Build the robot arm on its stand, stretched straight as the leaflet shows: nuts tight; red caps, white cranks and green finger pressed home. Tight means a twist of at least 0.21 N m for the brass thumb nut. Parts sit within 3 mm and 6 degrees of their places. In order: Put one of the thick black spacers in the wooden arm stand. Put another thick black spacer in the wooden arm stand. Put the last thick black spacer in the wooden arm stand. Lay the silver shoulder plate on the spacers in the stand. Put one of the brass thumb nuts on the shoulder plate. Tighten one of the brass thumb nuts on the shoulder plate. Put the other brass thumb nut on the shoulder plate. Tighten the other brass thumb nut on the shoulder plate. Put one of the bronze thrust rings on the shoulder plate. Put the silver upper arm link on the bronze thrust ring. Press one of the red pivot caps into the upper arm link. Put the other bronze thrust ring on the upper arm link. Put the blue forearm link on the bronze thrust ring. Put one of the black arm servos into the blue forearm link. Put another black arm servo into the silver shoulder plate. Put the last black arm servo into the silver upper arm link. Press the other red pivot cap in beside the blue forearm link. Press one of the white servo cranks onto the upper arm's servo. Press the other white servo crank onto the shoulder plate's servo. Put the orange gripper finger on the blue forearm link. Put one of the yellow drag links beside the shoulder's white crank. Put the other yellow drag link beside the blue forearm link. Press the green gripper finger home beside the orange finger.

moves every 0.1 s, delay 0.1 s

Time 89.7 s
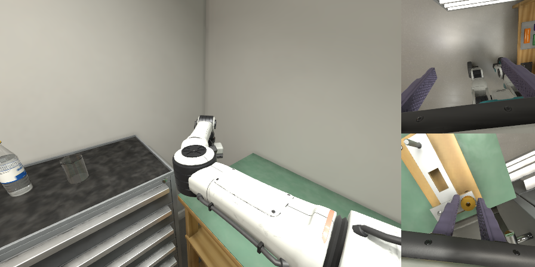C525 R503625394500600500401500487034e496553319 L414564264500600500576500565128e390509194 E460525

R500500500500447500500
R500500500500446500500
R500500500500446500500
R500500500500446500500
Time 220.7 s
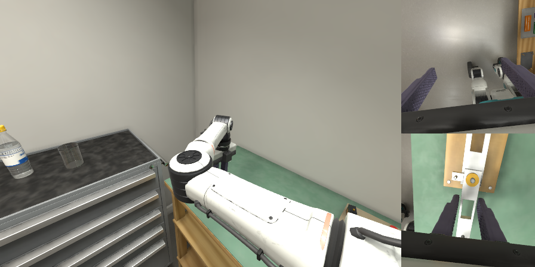C525 R517623389500600500577500564040e494555317 L414563264500600500576500565128e390508194 E460525

hold
R500496500
R500488500
R506478497
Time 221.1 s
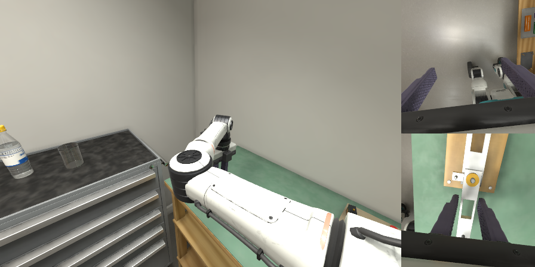C525 R517623389500600500577500564037e494554317 L414563264500600500576500565128e390509194 E460525

R517469491500499500500
R531467483
R544473475500499500500
R552485470500498500496
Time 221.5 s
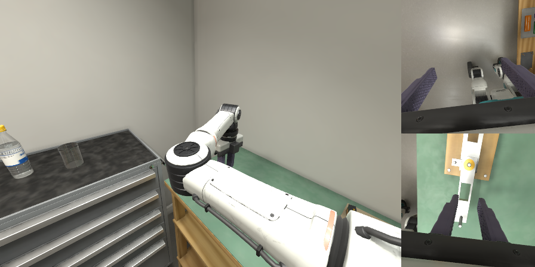C525 R524611385500600500576500565037e493549316 L414563264500600500576500565128e390508195 E460525

R555497468
R557506468499499499500
R558510468499498499500e516512513
R557511468
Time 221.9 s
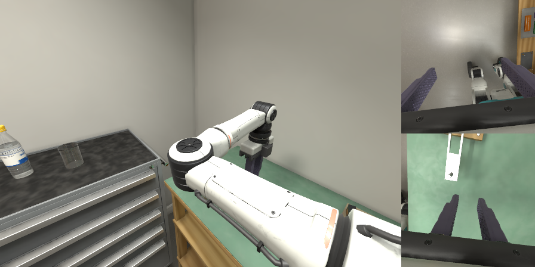C525 R548608372500600501575500567033e495549319 L414563265500600500576500565128e390509195 E460525

R556511468499499499500
R556511468499499499500
R557510468499498500500
R557510468
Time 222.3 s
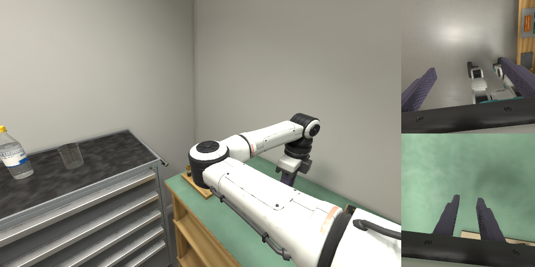C525 R573613358500600501573500568033e505554326 L414564264500600500576500565128e390509194 E460525

R556510468500498499500
R556510468
R556510468500499499500
R556510469500498500500
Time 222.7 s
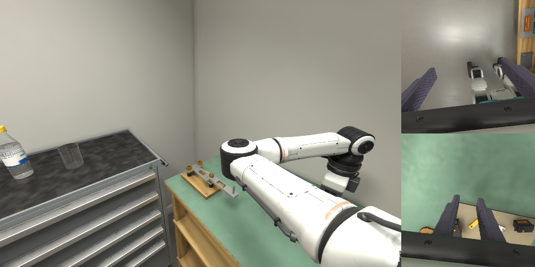C525 R598618344500600500571500570033e524557335 L414564264500600500576500565128e390509194 E460525

R556510469
R553511470500499499500e553509502
R547512473500499499500
R537514479499499499500
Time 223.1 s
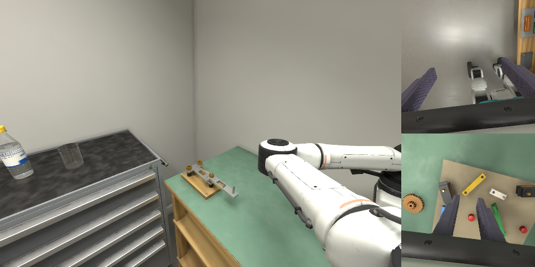C525 R623622331499600500569500572033e548559339 L414564264500600500576500565128e389509194 E460525

R526518486
R514518492
R505514497500500499500
R501508500
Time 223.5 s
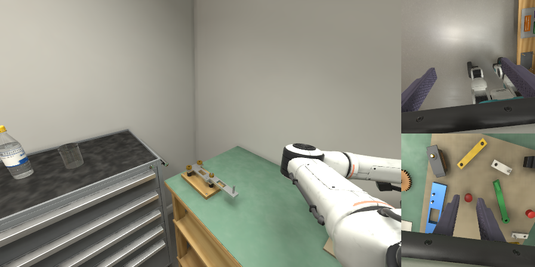C525 R635629324499600500569501573033e561561337 L414563264500600500576500565128e390509194 E460525

R500503500
hold
hold
hold
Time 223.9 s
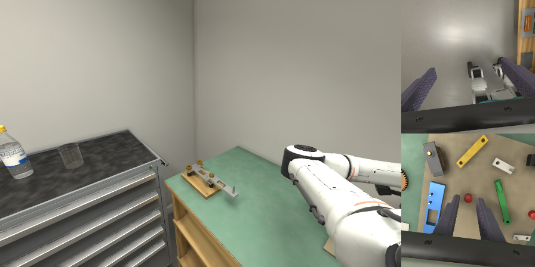C525 R635631324500600500569500573033e561562337 L414564264500600500576500565128e390509194 E460525

R500504501
R500509501
R500512501
R500513500
